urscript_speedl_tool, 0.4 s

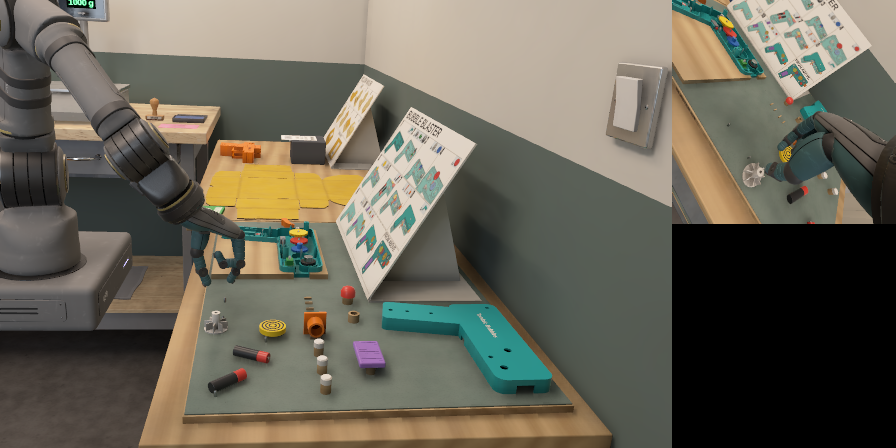R -148 353 835, 0 100 0, 92 0 38, 12, tips 13 22 105, 13 56 105, 5 37 63. Base. Camera 442, 2 30 95, 100 -5 0

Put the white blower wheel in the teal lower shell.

speedl(in_tool([-0.003, -0.002, 0.005, -0.02, 0.01, 0.03]), a=5)
rq_move(217)
set_thumb([0.000, 0.000, 0.000])
set_index([0.000, 0.000, 0.000])
set_middle([0.000, 0.000, 0.000])
set_base([0.000, 0.000, 0.000])
